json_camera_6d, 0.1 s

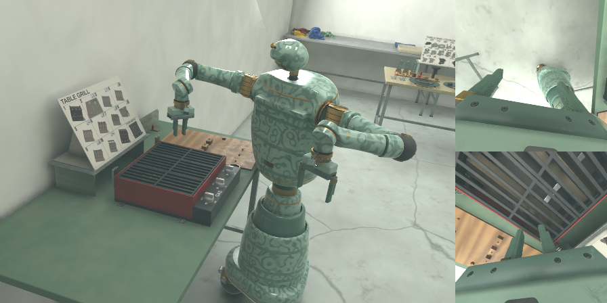R -214 -84 1873, -11 90 41, -84 14 -53, 31. L 293 134 1428, -10 91 41, -67 -37 64, 110. Base. Camera 925, 10 -90 -42
{"right": {"position": [-0.214, -0.084, 1.873], "rotation": [0.536, 0.403, -0.742, -0.837, 0.140, -0.529], "gripper": 0.031}, "left": {"position": [0.293, 0.134, 1.428], "rotation": [-0.733, 0.214, -0.645, -0.673, -0.367, 0.643], "gripper": 0.110}, "base": [0.000, 0.000, 0.000]}

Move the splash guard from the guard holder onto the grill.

{"right": {"position": [-0.238, -0.110, 1.919], "rotation": [0.445, 0.422, -0.790, -0.889, 0.103, -0.446], "gripper": 0.031}, "left": {"position": [0.293, 0.134, 1.428], "rotation": [-0.733, 0.214, -0.645, -0.673, -0.366, 0.643], "gripper": 0.110}, "base": [0.000, 0.000, 0.000]}
